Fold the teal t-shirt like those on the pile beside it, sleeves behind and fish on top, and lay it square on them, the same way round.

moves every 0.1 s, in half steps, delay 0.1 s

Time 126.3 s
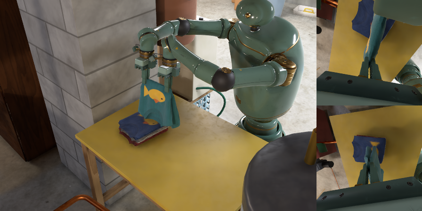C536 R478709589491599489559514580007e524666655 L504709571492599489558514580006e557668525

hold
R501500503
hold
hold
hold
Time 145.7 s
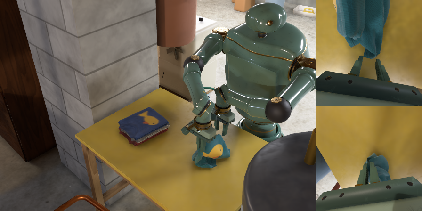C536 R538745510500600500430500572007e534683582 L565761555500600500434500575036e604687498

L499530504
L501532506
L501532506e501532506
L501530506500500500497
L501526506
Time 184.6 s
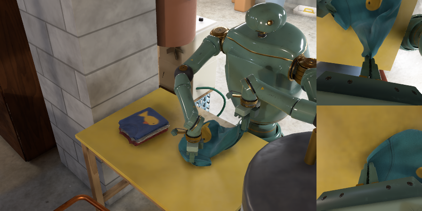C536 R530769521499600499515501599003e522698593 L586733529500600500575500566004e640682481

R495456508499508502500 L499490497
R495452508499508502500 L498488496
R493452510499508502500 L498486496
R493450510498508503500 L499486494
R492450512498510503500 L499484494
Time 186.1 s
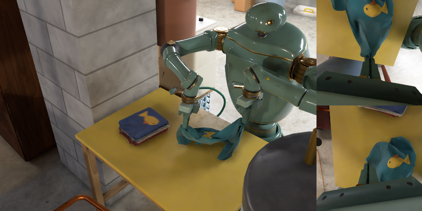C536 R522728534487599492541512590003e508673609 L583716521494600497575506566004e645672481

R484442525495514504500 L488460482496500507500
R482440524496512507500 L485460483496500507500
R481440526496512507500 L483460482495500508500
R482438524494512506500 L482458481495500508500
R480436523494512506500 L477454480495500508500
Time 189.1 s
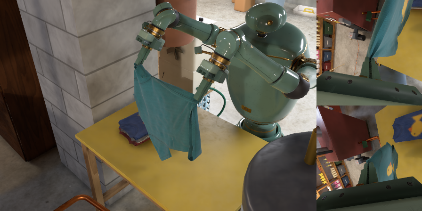C536 R473660544449580470559559556003e509645627 L526660481449580469559559556004e612658496

R466492483495502508500 L464490486495500508500
R468492484496502507500 L468492486496500507500
R481494490497500505500 L479496491
hold
hold
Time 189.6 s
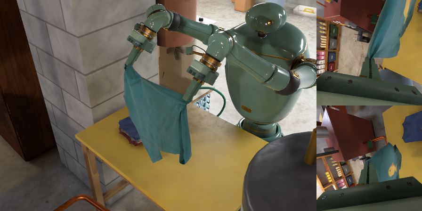C536 R465659540445577467556563554003e510646623 L518658477446577467556563554004e607658500

hold
L502498501
hold
hold
hold
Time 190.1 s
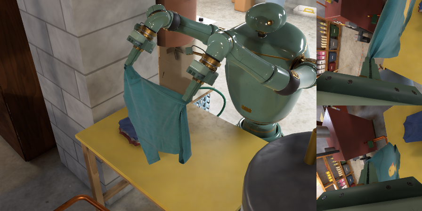C536 R466658540445576467556563553003e510646623 L518658477445577467556563554004e607658500

hold
hold
hold
hold
hold
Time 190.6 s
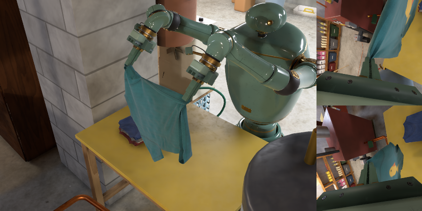C536 R466658540445576467556563553003e510646623 L518658477445577467556563554004e607658500

hold
hold
hold
hold
hold
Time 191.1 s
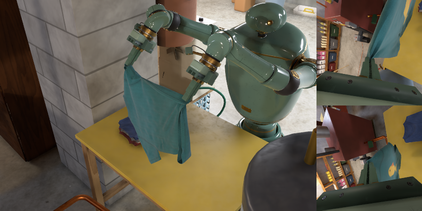C536 R466658540445576467556564553003e510646623 L518658477445577467556563554004e607658500

hold
hold
hold
hold
hold
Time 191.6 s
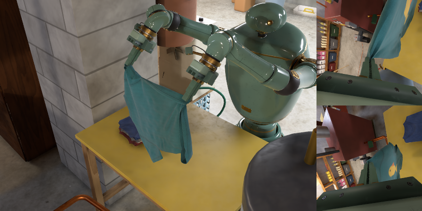C536 R466658540445576467556563553003e510646623 L518658477445577467556563554004e607658500

hold
hold
hold
hold
hold
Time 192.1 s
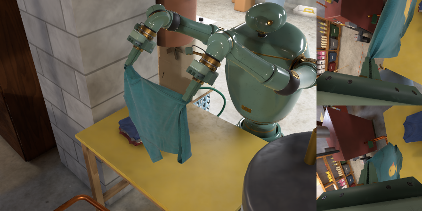C536 R466658540445576467556563553003e510646623 L518658477445577467556563554004e607658500

hold
hold
hold
hold
hold
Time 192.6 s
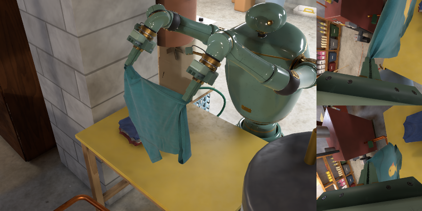C536 R466658540445576467556563553003e510646623 L518658477445577467556563554004e607658500

hold
hold
hold
hold
R505510503 L504510505499500502500
R511522505498500499500 L504522508
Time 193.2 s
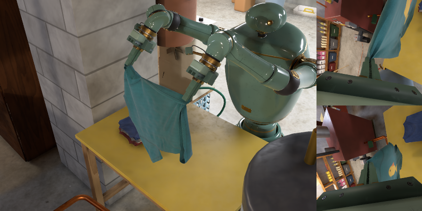C536 R466659541445576467556564553003e509646624 L518659478445577467556563554004e607659499

R512526508 L507528507499502502500
R513524509499502497500 L509526508498502499500
R517522511 L511522509498502499500
R517520514499502497500 L512518510498502499500
R518518517501502496500 L514518512
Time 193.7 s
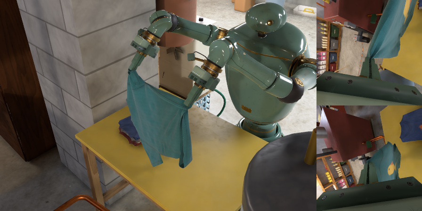C536 R469666543445577467558563552003e506649629 L520666480445576466556564552004e611664495

R522516517 L515516514499502497500
R525516521502500494500 L515516514499504497500
R528516523503500492500 L516514515
R530514524505500492500 L519514515499502497500
R533514526507500490500 L519512515
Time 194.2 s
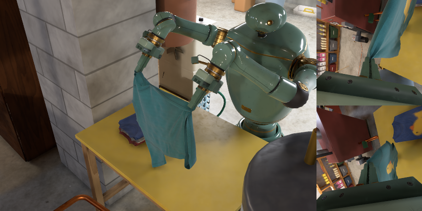C536 R476670548450581469561559553003e504650634 L524670483445577467559563550004e615667492

R534514529507500490500 L521512516499502497500
R535514530507500490500 L518512519499504497500
R535514530508500488500 L520512520
R535514530508500488500 L521514519501502496500
R538516530507500490500 L520514518501502496500
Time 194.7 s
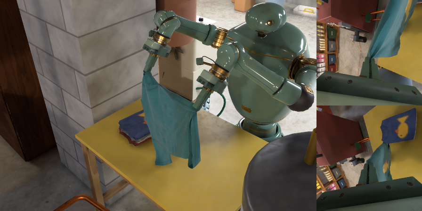C536 R485675556458587474566549557003e504650639 L529674488447578468561562549004e619668489

R538516530505502492500 L520514518501504496500e509510494
R536518529504502491500 L520516518
R536518526503500492500 L518518517499502497500
R534522525503500495500 L519520515499504494500
R536524521503500495500 L518522512
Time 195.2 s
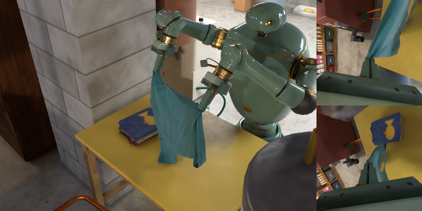C536 R494680563463590477569543558003e502652644 L534679492448580469565560547004e622671488

R538524518 L521524509499504497500
R541524515502500497500 L523524505499504494500
R543524511 L525524502499506494500
R544526510502500497500 L526526500499506494500
R546528506 L527528499501504496500
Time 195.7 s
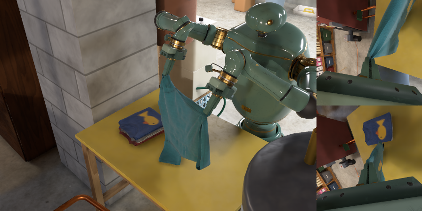C536 R505687567465591479570541558003e501654645 L540686493450582470569558544004e627674485

R548528507 L527528499501504496500
R548528507502500497500 L527528499499504494500
R547528505 L528528497500504493500
R546528504502500497500 L527530499502504494500
R546530506502500497500 L529530500502504494500
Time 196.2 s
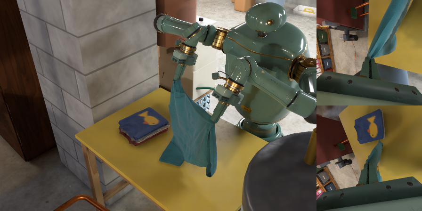C536 R517695568467592480571538559003e501657642 L547694493453584472573554541004e633678483

R545532508502500497500 L529530503
R542532509502500497500 L529530503502502494500
R541532507503500495500 L529534503503502492500
R542532506503500495500 L529534503503502492500
R542534506502500494500 L532534502502502494500
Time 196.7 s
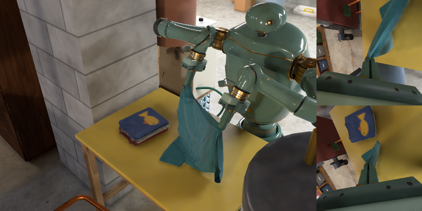C536 R528704570470594482572535560003e500661636 L554703493457587475577550541004e640682481

R542534506502500494500 L532534502502502494500
R540534505503500495500 L531534504504502493500
R539534506503500495500 L531536504505502492500
R539536506503500495500 L531536504503502492500
R538536508503500495500 L532536506503500492500
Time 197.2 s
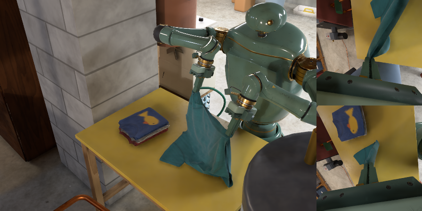C536 R539713571474595484574530560003e500666629 L563713494462590478580544541004e647686480

R538536508503500495500 L532534506504500493500
R538538511503498495500 L532534509504500493500
R540540512503500495500 L531536511504500493500
R537540512502500494500 L529534510504500493500
R525526509 L519520508503502495500
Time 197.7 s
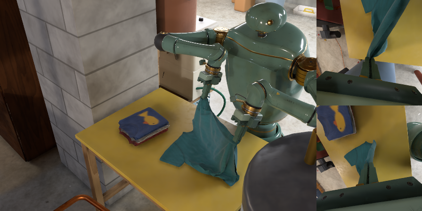C536 R549724574478597487575526561003e501674623 L571722496468593481582538542004e653689480

L508506503
hold
hold
hold
hold
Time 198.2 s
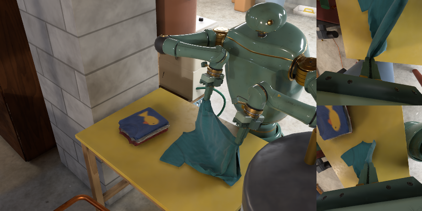C536 R550725574479597487575525561003e501675622 L572723496468593482583536542004e654690480

hold
hold
hold
hold
hold
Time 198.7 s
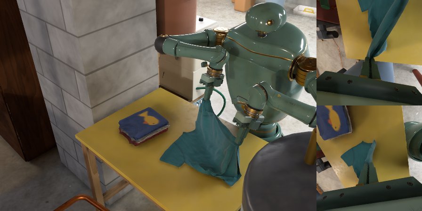C536 R550725574479597487575525561003e501675622 L571723496468593482583536542004e654690480

hold
hold
hold
hold
hold
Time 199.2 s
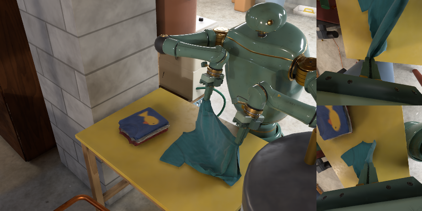C536 R550725574479597487575525561003e501675622 L571723496468593482583536542004e654690480

hold
hold
hold
R500498500 L500498500
R493492496502500501500 L496492495499498497500
R489484491501502503500 L489486491
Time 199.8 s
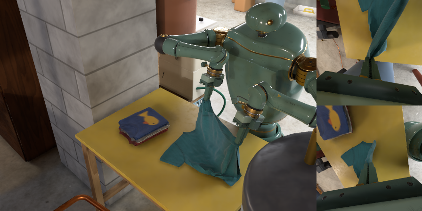C536 R549725574479597487575525562003e501674622 L571723496469593482583536542004e653689480

R484480487 L487484487499500497500
R483478486 L487482484
R481476485 L485482486500500500500
R482474483 L484480485500498500500
R480474482500502500500 L483478482
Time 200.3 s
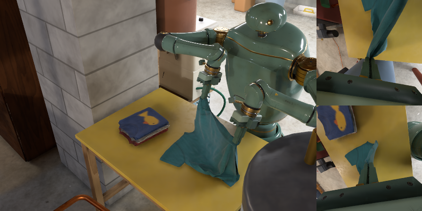C536 R545719571478597487575526561003e501670623 L568719492470594482583535543004e649687480

R479472481 L482480483
R476470482 L482480483501500498500
R476470482 L482478483e480496501
R474470481 L482478483500498500500
R474470481498502499500 L482480483500498500500
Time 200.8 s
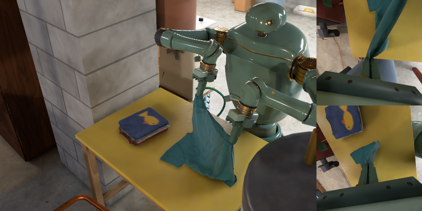C536 R539712565478597487576525560003e502666625 L563714487471594482583534544004e644685480

R473470480 L482480483
R472470481 L481480485501498498500
R472468481 L481480485
R472468481499502502500 L484480485
R470468480 L484478485500498500500
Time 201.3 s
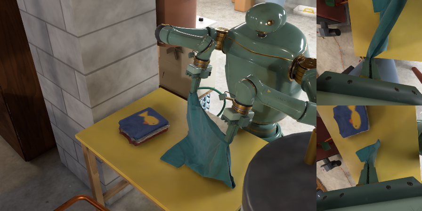C536 R531704560478597487576525560003e503661626 L558709483473595483583532545004e639682481

R470468480 L483480486501498498500
R470470483 L482482488
R470470483499502502500 L482482488501500498500
R470470483 L484482487
R472470481 L485482490500498500500
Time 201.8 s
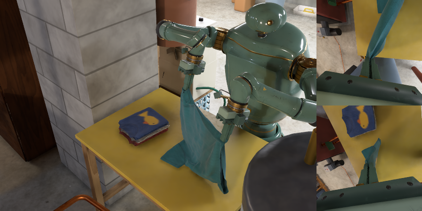C536 R523696555477597487577526558003e504656625 L553704479474595484583530546004e633679483

R470470483 L485482490500498500500
R472472484 L484484492501498498500
R474474485497502501500 L487486491501498498500
R474474485 L487486494501498498500
R474474485 L487486494
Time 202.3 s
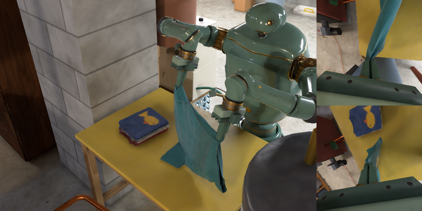C536 R515689550477596486577526558003e506653624 L549700476475596484583529548004e628676484

R474476488 L487488494
R476478489 L489488495501498498500
R479480489499502502500 L491488496
R481480490 L492490497
R484482492 L492492497
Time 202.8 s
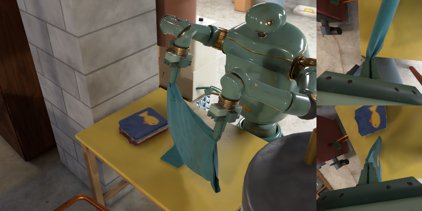C536 R509683546477596486578527557003e508649622 L545697475477596485582528549004e624674486

R491488496 L496494499501500498500
hold
hold
hold
hold
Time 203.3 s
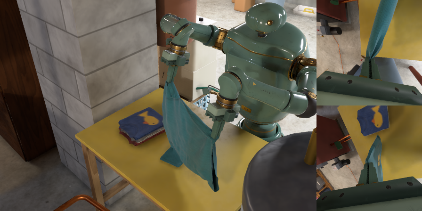C536 R507681545476596486578527557003e509649622 L544696474477596485583527550004e623673487

hold
hold
hold
hold
hold
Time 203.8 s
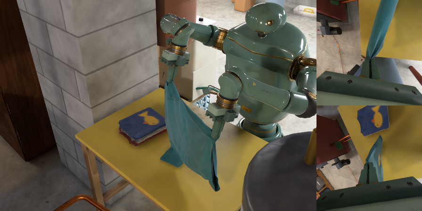C536 R507681545476596486578527557003e509649622 L544696474477596485583527550004e623673487

hold
hold
hold
hold
hold
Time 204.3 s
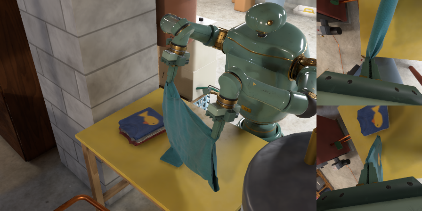C536 R507681545476596486578527557003e509649622 L544696474477596485583527550004e623673487

hold
hold
hold
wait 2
R506508502 L504508501502500501500
R511516505 L509516501
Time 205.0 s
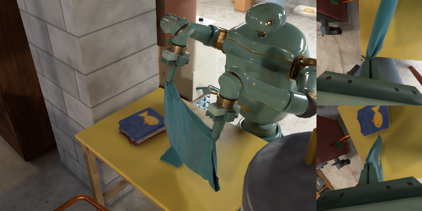C536 R507682545476596486578527557003e509649622 L545697474477596486582527550004e623674486

R514518504501500498500 L512518503
R516518505 L511518505
R519520508501500498500 L513518506501500498500
R518520509501500498500 L513518506
R519518510 L514518507501500498500
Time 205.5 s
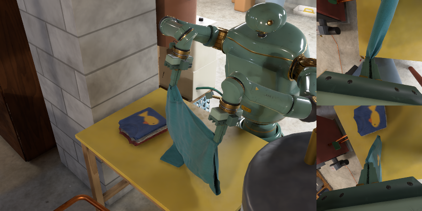C536 R511688547477596487578526557003e507652622 L547702475477596486583527550004e627677485

R519518510501500498500 L516518508
R521518511 L519516510501500498500
R522520514501500498500 L521516511
R525518516 L523516513
R525518516501500498500 L522516514501500498500
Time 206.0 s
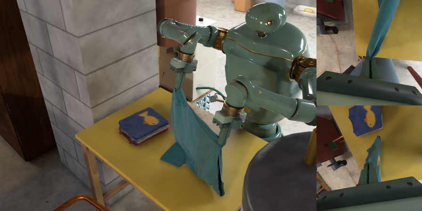C536 R517693550478597487578525557003e505655624 L552707478478597487583526550004e632680483

R527518518 L523514515
R527518518 L524516518
R526518519501500498500 L522516517
R526520519 L522516517501500498500
R524524518501500498500 L521516516502500497500
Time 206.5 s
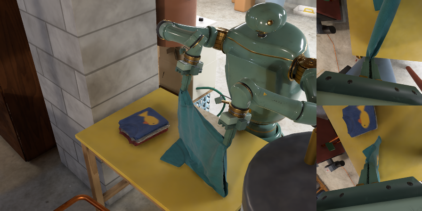C536 R523698555479597488578524557003e503658625 L558712482479597487583525550004e638682481

R524524518 L521516516
R525524521501500498500 L519516515
R526524522502500497500 L518516517
R525524521 L518516517501502498500
R526524519 L518516517
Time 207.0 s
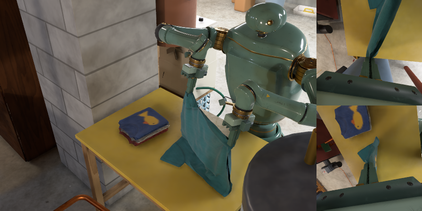C536 R529705560480597488579523557003e502663626 L563716486480597488583524550004e642684481

R526526519501500498500 L516516515502500497500
R525526521 L517516514502500497500
R525528521501500498500 L518516517
R526526519502500497500 L518516517501502498500
R527526520 L518516517
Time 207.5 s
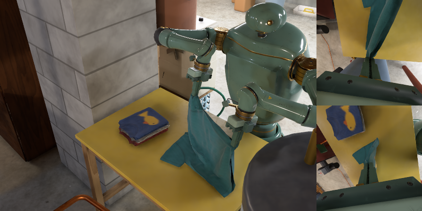C536 R536712565481598489579521558003e501667627 L567721490481598489584522550004e646686480

R527528520 L517516514
R527528520501500498500 L517516514501502498500
R527528520502500497500 L516514515502502497500
R527528520 L516514515
R530528520501498498500 L517514514
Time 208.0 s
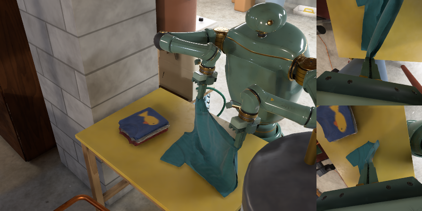C536 R543720570483598490579520558003e500673625 L571725494483598490585520549004e649687480

R530528520501498498500 L517514514501500498500
R528528519502500497500 L517514514502502497500
R527528518502500497500 L517516514
R528526516 L517516514502500497500
R528526516501498498500 L518516512
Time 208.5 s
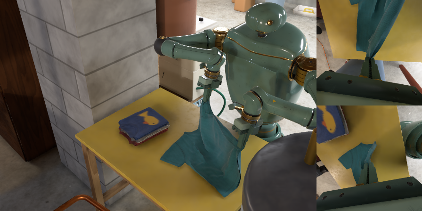C536 R550728575485598491579518559003e501678623 L576730497485598491586518549004e652689480

R526526515502498497500 L518518512502502497500
R523526515502498497500 L520520513
R525526514502498497500 L522520514501500496500e514514500
R526528512502500497500 L525522514
R527530510502500497500 L525526509502500497500
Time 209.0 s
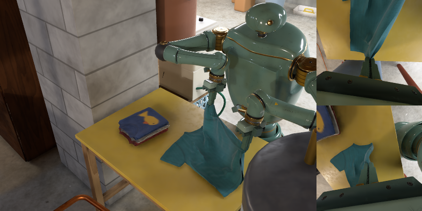C536 R557735578487599493579514560003e502685619 L581735500487599492586515548004e656692480

R525526509502498497500 L528528509503500495500
R523522508503498495500 L531526508503500495500
R517518504503498495500 L529526507502500497500
R512512500 L527526506502500497500
R509506497502498497500 L526526505503500495500
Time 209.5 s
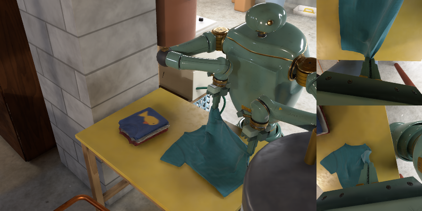C536 R562741579491599495578511561003e503690617 L588743502490599495587511549004e662695481

R508504496 L527526503
R506502494502498497500 L526526505502498497500
R505502496501498496500 L524524504502498497500
R505500496502500494500 L521522504502498497500
R503500495502500497500 L521522504502498497500
